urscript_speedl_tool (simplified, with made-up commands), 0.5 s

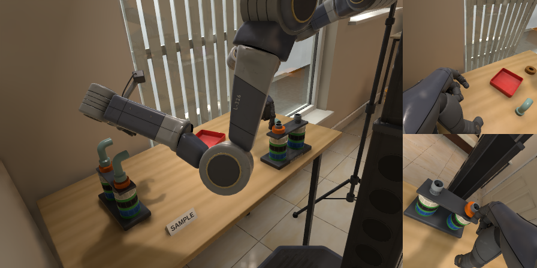R 177 400 820, 0 100 0, 50 0 -87, 51, tips 15 0 124, 13 90 125, 7 43 74, -10 40 66, -21 39 60. L -174 332 683, 52 80 31, 51 0 -86, 43, tips 15 -7 120, 15 -86 120, 6 -43 74, -10 -40 66, -21 -39 60. Base. Camera 534, -4 46 89, 100 9 0

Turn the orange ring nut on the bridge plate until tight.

right: speedl(in_tool([0.054, 0.050, -0.001, 0.00, 0.00, 0.00]), a=5)
right: rq_move(116)
right: set_thumb([0.000, 0.000, 0.000])
right: set_index([0.002, 0.006, 0.000])
right: set_middle([0.000, 0.000, 0.000])
right: set_ring([0.000, 0.000, 0.000])
right: set_little([0.000, 0.000, 0.000])
left: speedl(in_tool([0.001, 0.000, 0.000, 0.00, 0.00, 0.00]), a=5)
left: rq_move(141)
left: set_thumb([0.000, 0.000, 0.000])
left: set_index([0.000, 0.000, 0.000])
left: set_middle([0.000, 0.000, 0.000])
left: set_ring([0.000, 0.000, 0.000])
left: set_little([0.000, 0.000, 0.000])
set_base([0.000, 0.000, 0.000])
